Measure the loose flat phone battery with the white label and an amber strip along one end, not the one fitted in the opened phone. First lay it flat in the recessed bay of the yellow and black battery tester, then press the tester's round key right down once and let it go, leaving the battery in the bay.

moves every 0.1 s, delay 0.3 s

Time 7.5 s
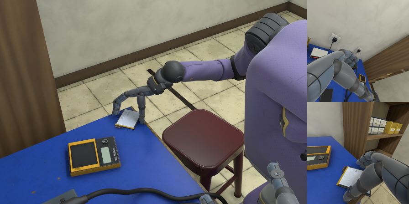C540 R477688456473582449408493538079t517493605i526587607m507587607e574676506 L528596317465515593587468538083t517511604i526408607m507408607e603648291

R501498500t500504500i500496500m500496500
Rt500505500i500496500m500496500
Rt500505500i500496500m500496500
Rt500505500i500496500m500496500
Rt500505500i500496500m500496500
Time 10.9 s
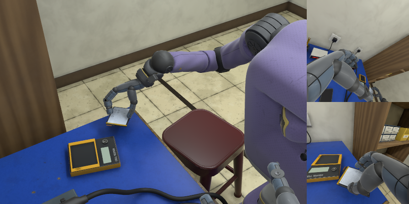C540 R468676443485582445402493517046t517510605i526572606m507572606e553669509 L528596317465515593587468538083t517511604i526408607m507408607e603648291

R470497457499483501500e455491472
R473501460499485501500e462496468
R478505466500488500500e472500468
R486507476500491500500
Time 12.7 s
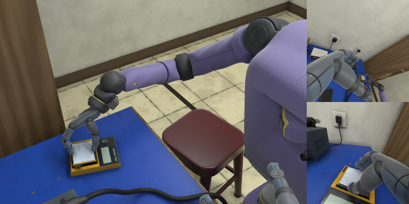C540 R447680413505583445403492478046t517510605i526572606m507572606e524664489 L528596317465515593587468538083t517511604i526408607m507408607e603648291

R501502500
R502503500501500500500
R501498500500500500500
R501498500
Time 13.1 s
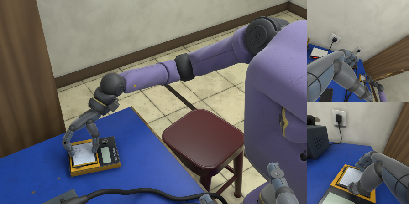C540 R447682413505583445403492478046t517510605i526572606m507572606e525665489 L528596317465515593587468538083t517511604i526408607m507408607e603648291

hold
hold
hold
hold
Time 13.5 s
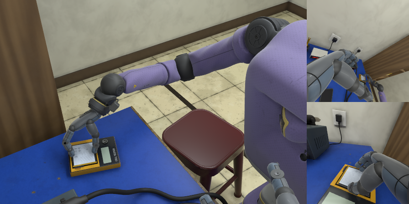C540 R447682413505583445403492478046t518510605i526572606m507572606e525665489 L528596317465515593587468538083t517511604i526408607m507408607e603648291

R502498500501500500500
R502497500t500508500i500495500m500499500
R501496500t499499501i500502501m500504501
Rt499489500i500509500m500509500
R501496500t499486500i500511500m500511500
R501496500
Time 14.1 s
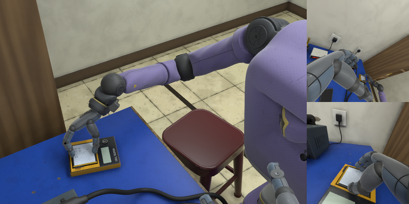C540 R447682413505584446403492478046t518511606i526572606m507572606e524665489 L528596317465515593587468538083t517511604i526408607m507408607e603648291

R501495500
R501494500
R501492501
R501490501
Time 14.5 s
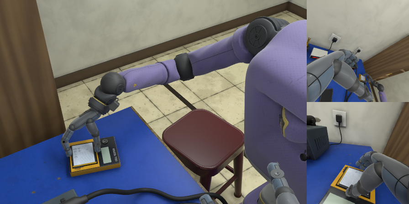C540 R447680413505584446403492478070t516498606i526583607m507583607e524664489 L528596317465515593587468538083t517511604i526408607m507408607e603648291

R501489500
R501492500
hold
R502498500
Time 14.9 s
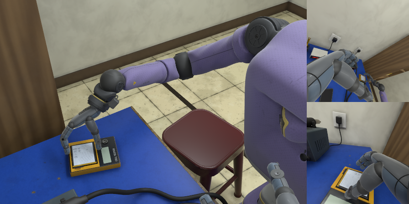C540 R447678413505584446403492478071t516497606i526583607m507583607e523663490 L528596317465515593587468538083t517511604i526408607m507408607e603648291

hold
hold
R502498504500501503500
R504498510500501506500
R507497517500502510500
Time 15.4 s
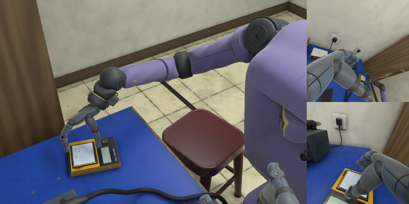C540 R447677413505584446403492478071t516497606i526583607m507583607e523663490 L528596317465515593587468538083t517511604i526408607m507408607e603648291

R509496520500502513500
R509497519500502513500
R508499516500502511500e519507511
R505504509
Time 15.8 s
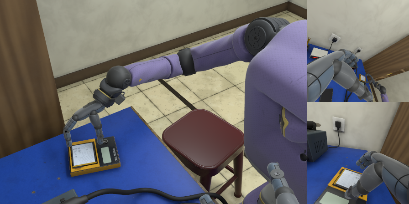C540 R449676419493584446404479481071t516497606i526583607m507583607e529663497 L528596317465515593587468538083t517511604i526408607m507408607e603648291

R503508503500500502500
R501508501500500501500
R501507500
R501506500
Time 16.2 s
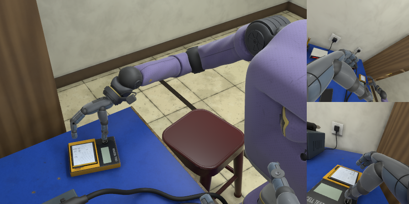C540 R451678423483583446407469482071t516497606i526583607m507583607e535665501 L528596317465515593587468538083t517511604i526408607m507408607e603648291

R502507500
hold
hold
hold
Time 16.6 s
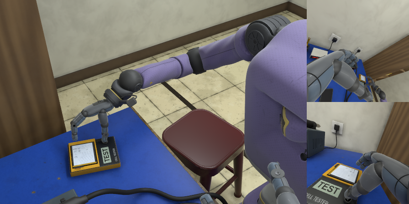C540 R451679424482582446407469483070t518497606i526583607m507583607e536666501 L529596317465515593587468538083t517511604i526408607m507408607e603648291

Rt498500499
hold
hold
Rt497500500
Rt497500500
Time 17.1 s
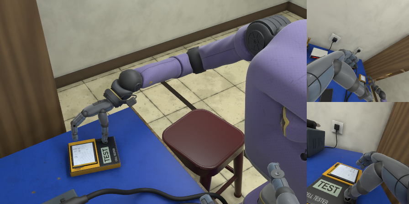C540 R451680424483582446406469482070t518497605i526583607m507583607e535665501 L529596317465515593587468538083t517511604i526408607m507408607e603648291

hold
hold
Rt497500500
Rt496500500
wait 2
R501506499
hold
Rt496500500
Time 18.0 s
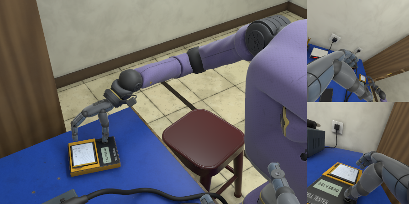C540 R451679423483582446406469482071t517497606i526583607m507583607e535665501 L529596317465515593587468538083t517511604i526408607m507408607e603648291

hold
R502504499t495500500
R502495499
R503483502t495496499i500503500m500503500
R509467511
R517457521t502494499i500506500m500506500e505481522
R521456528t504495499i500505500m500505500e511480526
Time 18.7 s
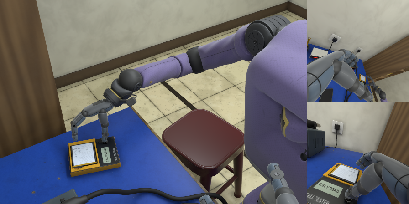C540 R451677423483583446406470482071t514497606i526584607m507584607e535664501 L528596317465515593587468538083t517511604i526408607m507408607e603648291

R522459528t504496499i500505500m500505500e513482523
R518467522
R513477515t501498500i500502500m500502500
R507488508
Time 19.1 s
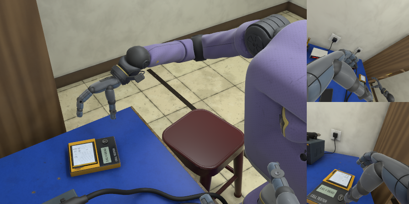C540 R460658435483582446407469482083t516490604i526590607m507590607e539656512 L529596317465515593587468538083t517511604i526408607m507408607e603648291

hold
hold
hold
hold
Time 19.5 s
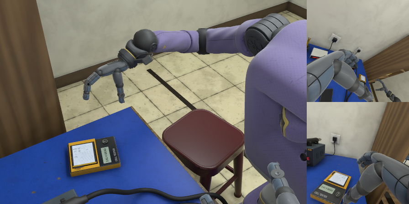C540 R462654438483582446407469482083t517489604i526591607m507591607e542655515 L528596317465515593587468538083t517511604i526408607m507408607e603648291

hold
hold
hold
hold
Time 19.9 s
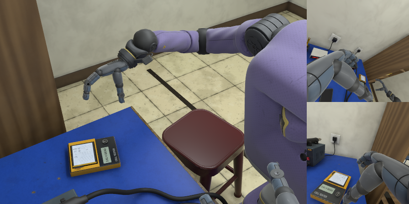C540 R462654438483582446407469482083t517489604i526592607m507592607e542655515 L528596317465515593587468538083t517511604i526408607m507408607e603648291

hold
hold
hold
hold
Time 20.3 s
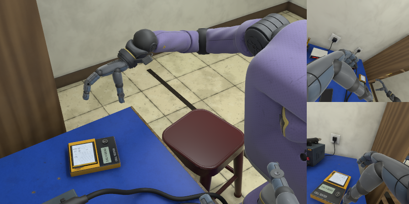C540 R462654438483582446407469482083t517489604i526592607m507592607e542655515 L528596317465515593587468538083t517511604i526408607m507408607e603648291

done
